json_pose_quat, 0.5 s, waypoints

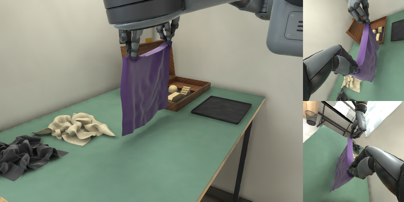R 506 -141 1113, 0 3 -100, 29 96 2, 0, tips 16 39 123, 23 47 124, 6 48 123, -14 43 56. L 502 89 1087, 3 -4 -100, -70 71 -4, 0, tips 16 -38 125, 24 -51 125, 6 -50 126, -14 -43 56. Base. Camera 42 745 1224, 48 -81 -34, -85 -52 4
{"right": {"position": [0.506, -0.141, 1.113], "rotation": [0.004, -0.145, -0.989, -0.012], "gripper": 0.000, "thumb": [0.016, 0.039, 0.123], "index": [0.023, 0.047, 0.124], "middle": [0.006, 0.048, 0.123], "ring": [-0.014, 0.043, 0.056]}, "left": {"position": [0.502, 0.089, 1.087], "rotation": [0.005, -0.377, 0.926, -0.022], "gripper": 0.000, "thumb": [0.016, -0.038, 0.125], "index": [0.024, -0.051, 0.125], "middle": [0.006, -0.050, 0.126], "ring": [-0.014, -0.043, 0.056]}, "base": [0.000, 0.000, 0.000]}

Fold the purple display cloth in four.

{"right": {"position": [0.506, -0.141, 1.105], "thumb": [0.020, 0.064, 0.111], "index": [0.022, 0.033, 0.117], "middle": [0.006, 0.036, 0.116], "ring": [-0.013, 0.043, 0.056]}, "left": {"position": [0.504, 0.090, 1.081], "rotation": [0.004, -0.377, 0.926, -0.027], "thumb": [0.021, -0.072, 0.109], "index": [0.022, -0.034, 0.118], "middle": [0.006, -0.034, 0.116], "ring": [-0.013, -0.042, 0.057]}, "base": [0.000, 0.000, 0.001]}
